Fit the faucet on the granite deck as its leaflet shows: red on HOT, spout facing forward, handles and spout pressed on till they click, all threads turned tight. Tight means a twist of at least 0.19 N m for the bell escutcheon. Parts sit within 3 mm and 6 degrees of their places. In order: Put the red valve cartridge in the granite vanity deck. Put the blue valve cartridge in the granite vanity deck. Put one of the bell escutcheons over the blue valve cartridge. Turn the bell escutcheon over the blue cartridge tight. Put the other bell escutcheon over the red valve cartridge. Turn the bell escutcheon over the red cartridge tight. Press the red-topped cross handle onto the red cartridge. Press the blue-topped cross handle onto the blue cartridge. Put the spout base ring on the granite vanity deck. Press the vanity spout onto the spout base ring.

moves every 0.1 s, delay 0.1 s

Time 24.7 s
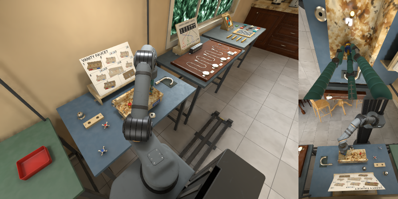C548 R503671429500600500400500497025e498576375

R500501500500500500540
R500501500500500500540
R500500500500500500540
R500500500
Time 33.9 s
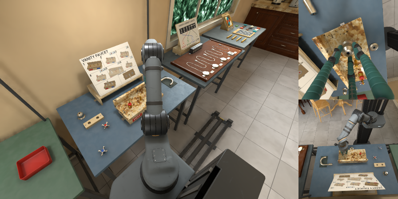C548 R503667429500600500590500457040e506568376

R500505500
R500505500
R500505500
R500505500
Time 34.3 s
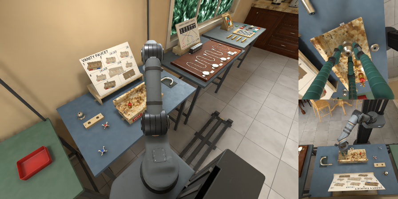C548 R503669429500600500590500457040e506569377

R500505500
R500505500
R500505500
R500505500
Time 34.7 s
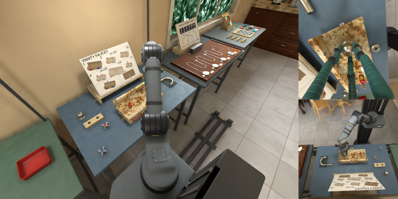C548 R503672429500600500590500457040e506570377

R500505500
R500505500
R499504500
R500500500
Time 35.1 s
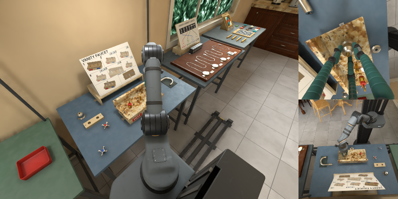C548 R503673429500600500590500457040e506571378

R499500500
hold
hold
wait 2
R499500500500516500500
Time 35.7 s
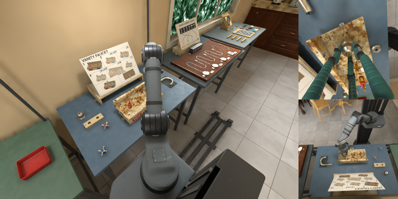C548 R503673429500600500590500457040e506571378

R499500500500534500500
R499500500500546500500
R499500500500553500500
R499500500500556500500
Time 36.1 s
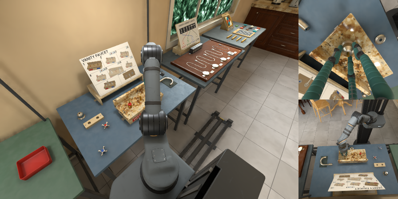C548 R503673429500600500563500422040e505571378

R499500500501557500500
R499500500501556500500
R499500499501557500500
R499500499501557500500
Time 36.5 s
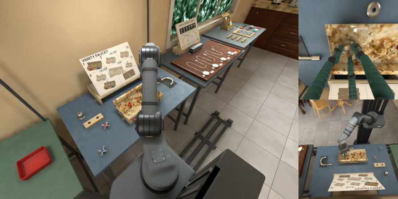C548 R503674429500600499482500402040e503572378

R499500499501557500500
R499500499501557501500
R499500499501557501500
R499500499501556500500
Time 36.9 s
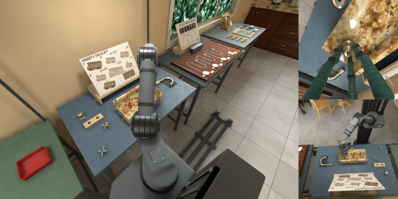C548 R503674429500600499413500451040e501573377

R499500499501557500500
R499500499501557500500
R499500499501557500500
R499500499501557500500
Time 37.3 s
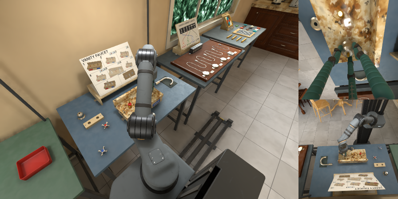C548 R503674429500600499406501535040e499575377

R499500499501556500500
R499500499502557500500
R499500499502557500500
R499500499501557500500
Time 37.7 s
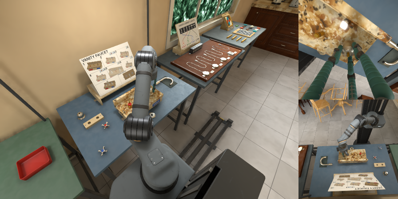C548 R503674429500600499466501594040e498577376

R499500499500557500500
R499500499501557500500
R499500499501557500500
R499500499501557500500e495508496
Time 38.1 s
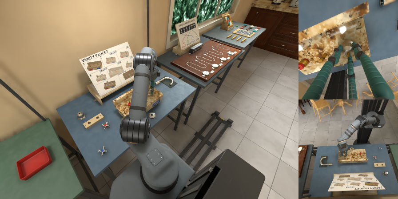C548 R503674429500600500550500586040e496579375

R499500499501557500500
R499500499501556500500
R500500499501555500500
R500500498501550500500
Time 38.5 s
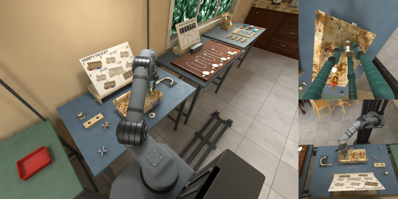C548 R503674429500600499598500518040e495583374

R500500498501540500500e497507496
R499500498500523500500
hold
R500500498500501500500
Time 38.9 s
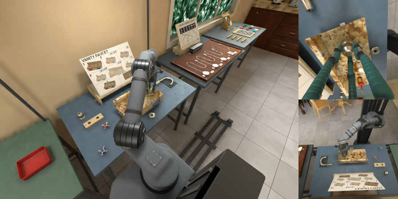C548 R503674429500600500592500460040e495585373

hold
R500500498500500500512
R500500499
R500500499500497500500
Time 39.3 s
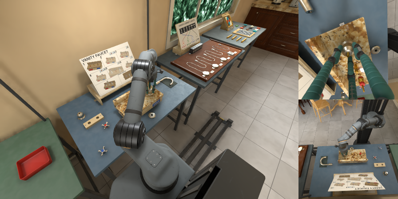C548 R503674429500600500591500459042e494585373

R500500501500483500500
R500500501500467500500
R501500501500454500500
R501500500500446499500
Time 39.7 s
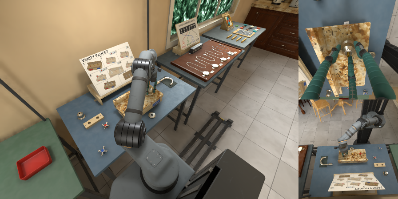C548 R503674429500600500600500494052e495584373

R500500500500444499500
R500500500499443500500
R500500500499443500500
R500500500500443500500
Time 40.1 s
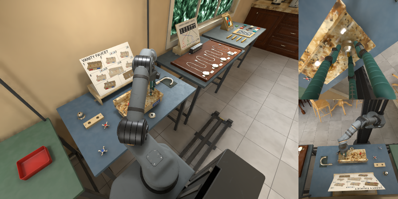C548 R503674429500600500569500572052e496581374

R500499500500443500500
R500499500499443500500
R500500501499443500500
R500500501500444500500
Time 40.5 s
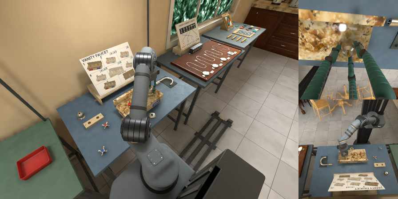C548 R503674429501600500489500599052e497578375

R500500500500443500500
R500500499499443500500
R500500500499444500500
R500500500499443500500e502499501
